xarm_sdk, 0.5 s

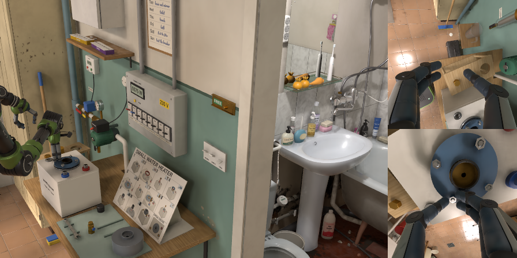R 523 136 238, 0 -1 -100, -44 -90 1, 12, tips 0 -15 145, 12 13 147, -12 14 146. L 550 439 322, 31 14 -94, 87 -44 22, 42, tips 0 30 146, 12 -28 146, -12 -29 147. Base. Camera -407 -1610 1207, 68 62 -40, 67 -74 1
right.set_servo_cartesian([523.1, 135.9, 238.0, 179.4, 0.0, -26.0])
right.set_gripper_position(78)
right.move_thumb(0.0, -14.8, 145.2)
right.move_index(11.5, 13.5, 146.6)
right.move_middle(-11.5, 14.1, 146.5)
left.set_servo_cartesian([550.1, 439.5, 321.6, 166.6, -15.1, 66.8])
left.set_gripper_position(280)
left.move_thumb(0.0, 30.0, 145.6)
left.move_index(11.5, -28.5, 146.4)
left.move_middle(-11.5, -28.9, 146.6)
base.move(0.0, 0.0, 0.0)

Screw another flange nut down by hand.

right.set_servo_cartesian([522.4, 137.1, 236.9, 179.7, 0.2, 44.1])
right.set_gripper_position(22)
right.move_thumb(0.0, -10.5, 145.5)
right.move_index(11.5, 8.7, 146.7)
right.move_middle(-11.5, 9.1, 146.8)
left.set_servo_cartesian([550.2, 439.7, 321.5, 166.6, -15.2, 66.8])
left.set_gripper_position(283)
left.move_thumb(0.0, 29.9, 145.0)
left.move_index(11.5, -28.7, 146.4)
left.move_middle(-11.5, -29.0, 146.7)
base.move(0.0, 0.1, 0.0)
